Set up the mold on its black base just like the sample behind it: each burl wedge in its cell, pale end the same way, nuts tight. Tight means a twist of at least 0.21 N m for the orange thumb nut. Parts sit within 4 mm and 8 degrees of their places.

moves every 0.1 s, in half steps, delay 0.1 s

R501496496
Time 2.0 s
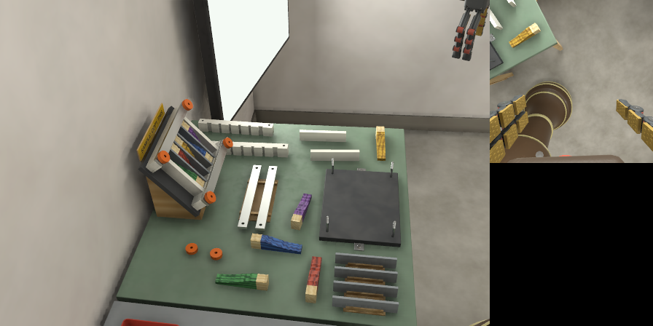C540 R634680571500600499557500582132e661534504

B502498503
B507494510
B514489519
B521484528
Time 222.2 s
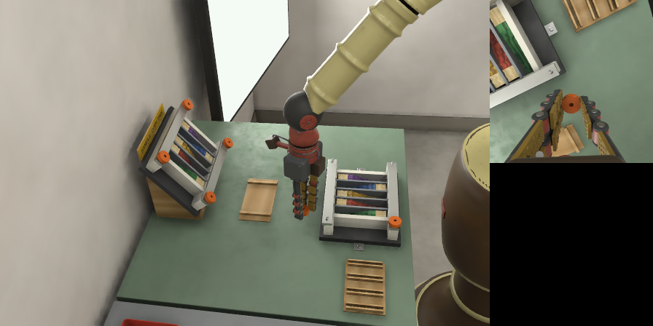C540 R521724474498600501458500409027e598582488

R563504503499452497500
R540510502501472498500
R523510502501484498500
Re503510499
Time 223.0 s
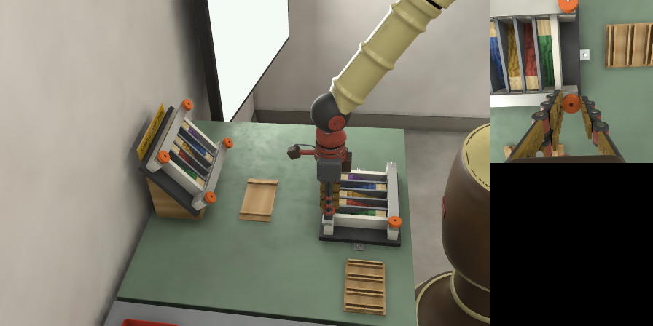C540 R531726474500600501483501402027e602581488

hold
R499498502
R497498501
R500498500
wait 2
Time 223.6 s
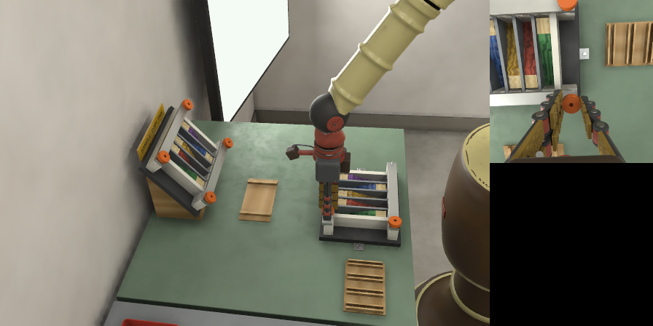C540 R530727474500600501482501402027e602581488

hold
R501498503
R501500503
R501504503
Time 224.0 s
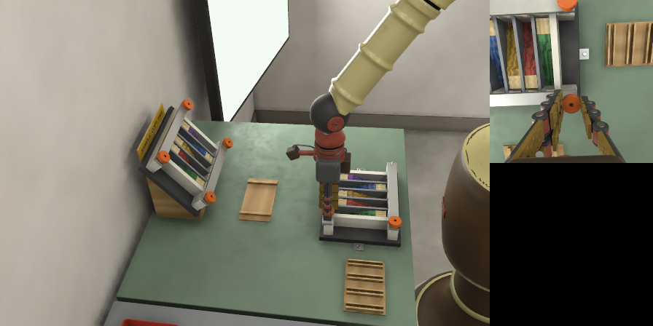C540 R530727474500600501482501402027e602581488

R501508503
R501508503
R504508501
R504508500499500502500
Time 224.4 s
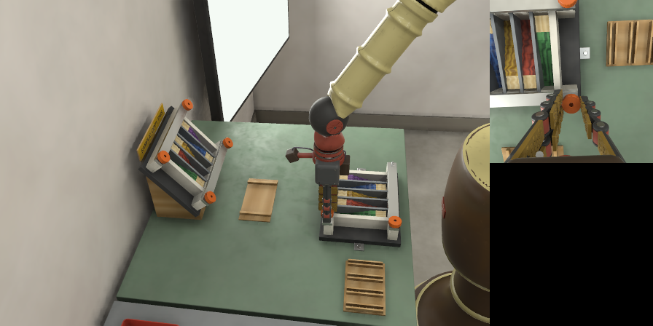C540 R530729475500600501482501402027e601582488

R504508500
R502504501
hold
hold
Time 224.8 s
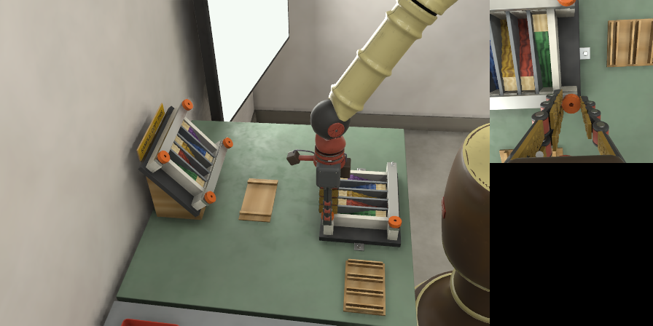C540 R530731474499600500482500402027e600583488

R502498501500548500505
R502498501500596500500
R502498501500618500500
R502498501500620500500
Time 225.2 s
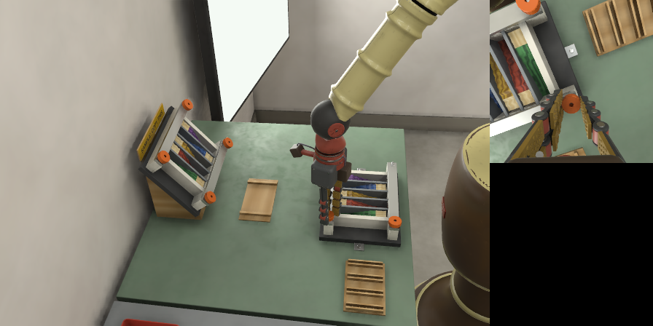C540 R530731474500600501434500425027e600583488

R502498501500620500500
R502498501500620500500
R502498501500620500500
R500498500500618500500
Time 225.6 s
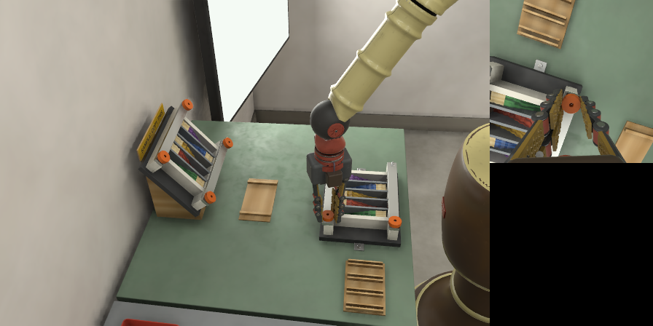C540 R530731475500600501400500503028e600583488

R500500500500618500500
R500500500500620500500
R500500500500620500500
R502500501499620502500
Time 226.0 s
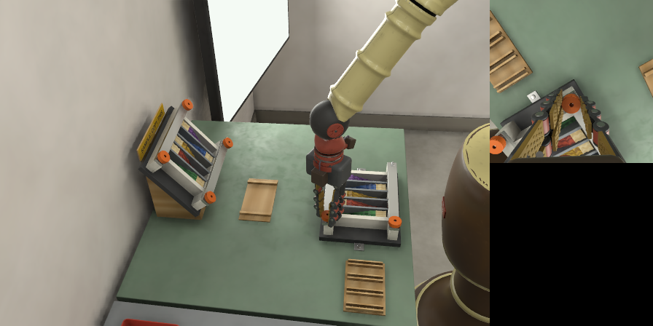C540 R530731475501600500437500578028e599583488

R502500501499620502500
R502500501500620500500
R502500501500618500500
R502500501499618502500
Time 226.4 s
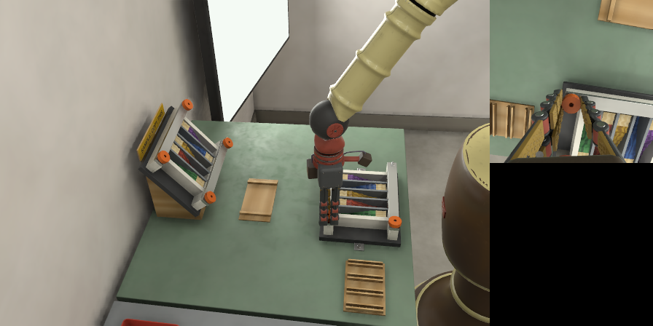C540 R530731475501600500519500598028e599583488

R502500501499620502500
R502500501500620500500
R502500501500620500500
R504500501500620500500
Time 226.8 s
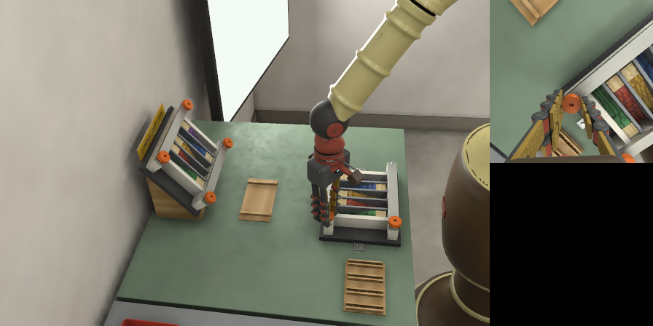C540 R531731475500600499581500558028e599583488

R504500501500620500500
R502500501500620500500
R502500501500620500500
R502500501500618500500
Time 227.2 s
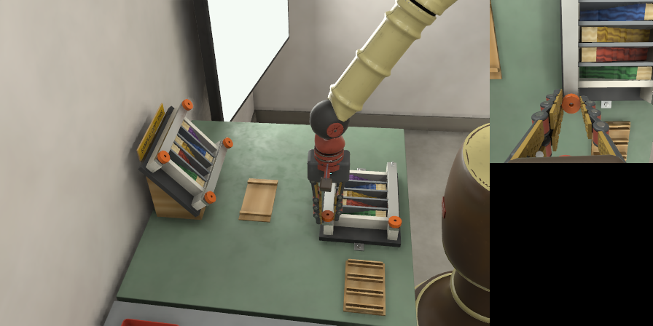C540 R531731475500600499597500475028e599583488

R502500501500618500500
R502502501500614500514
R502500501500582500509
R502500501500544500500
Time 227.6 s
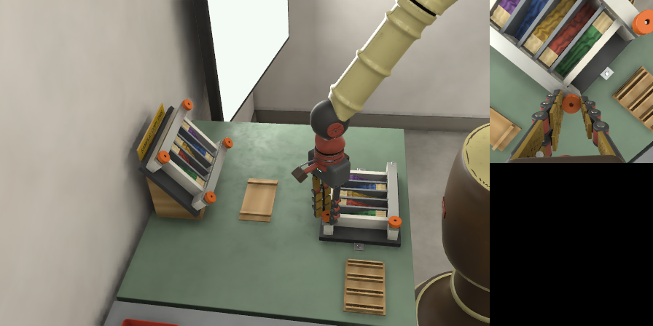C540 R530731474500600500543500410028e599583488

R502500501500518500500
hold
hold
hold
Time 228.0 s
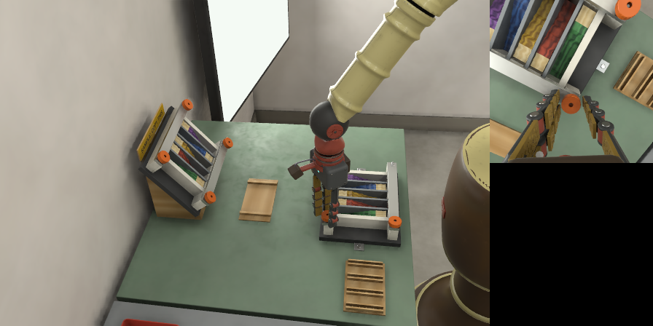C540 R530731474500600500536500407037e599583488

hold
hold
R502496501500454500500
R502496501500408500500
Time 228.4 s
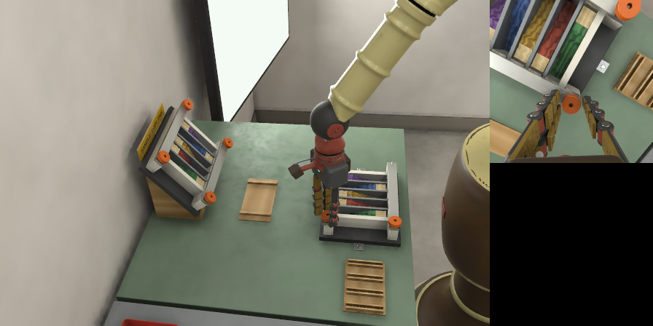C540 R530731474500600500547500412037e599583488

R502498501500386500500
R504498501499386502500
R504496501499386502500
R503494503500386500500
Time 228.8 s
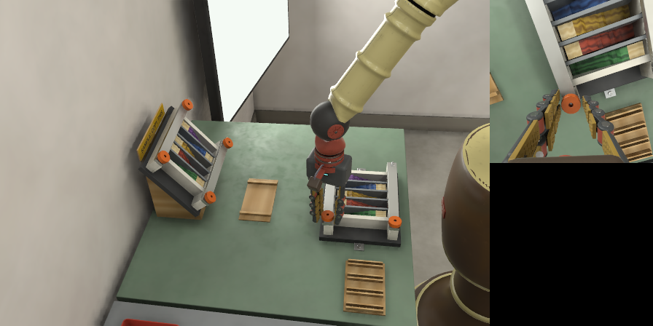C540 R531731474499600499597501475037e600583488

R501496503500386500500
R501496503500386500500
R503496503500386500500
R503496503500386500500
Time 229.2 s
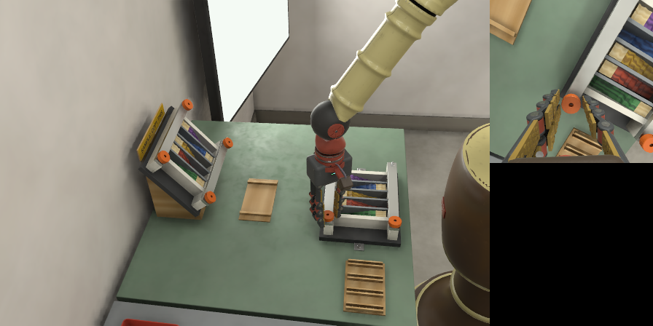C540 R531731475500600499584500554037e600583488

R502498501500386500500
R502498501500386500500
R502498501500386500500
R501498503500386500500
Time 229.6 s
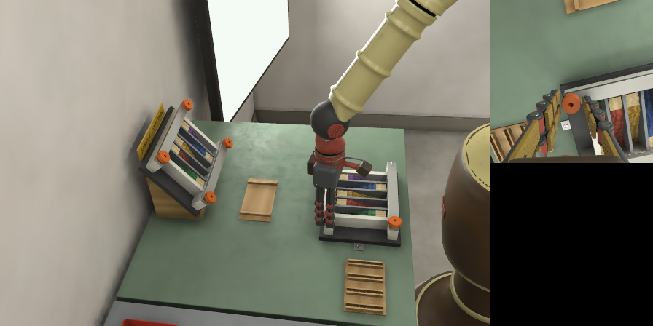C540 R531731475501600499516500599037e599583488

R501496503500386500500
R501496503500386500500
R502496501500386500500
R503496499500388500500
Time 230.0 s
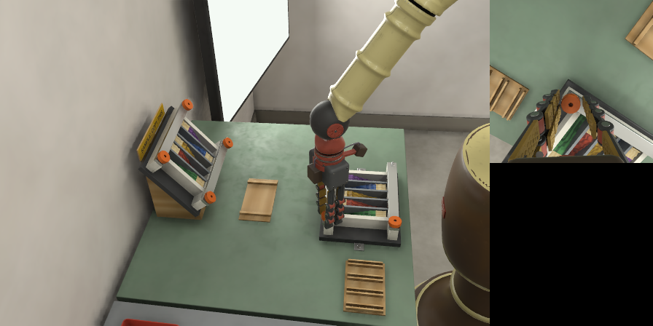C540 R530731476501600500438501579037e599583488

R500496500500388500500
R500496500499386502500
R502496501499386502500
R504496501500386500500
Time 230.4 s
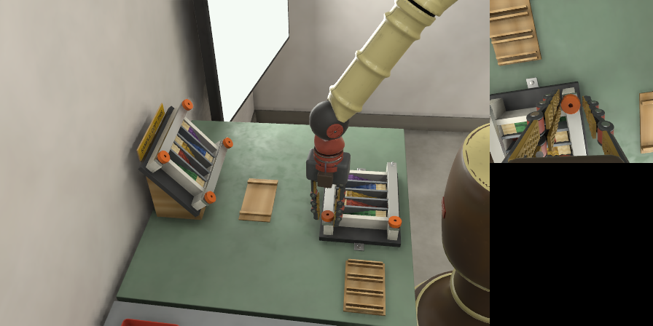C540 R529731475500600500400500508037e599583488

R502498501500386500500
R502498501500386500500
R504496501500386500500
R504496501500386500500
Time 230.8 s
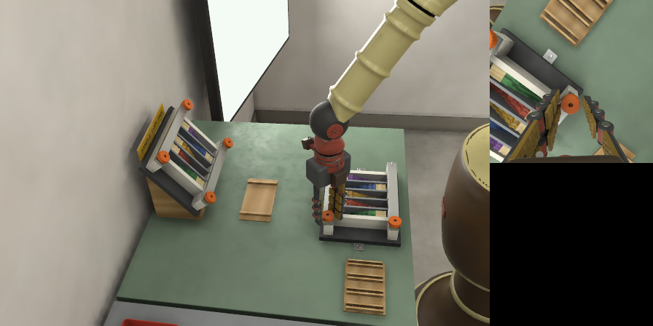C540 R529731474500600501420501440037e599583488

R502496501500386500500
R502496501500392500487
R502496501500422500500
R504498501497458501500
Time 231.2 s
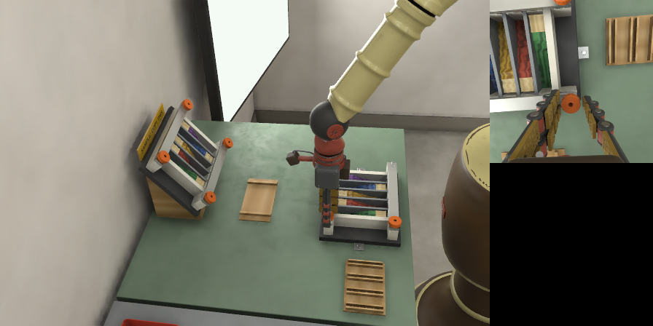C540 R530731474500600501491501400037e599583487

R504498501497484501500
R503496503500494500500
hold
hold
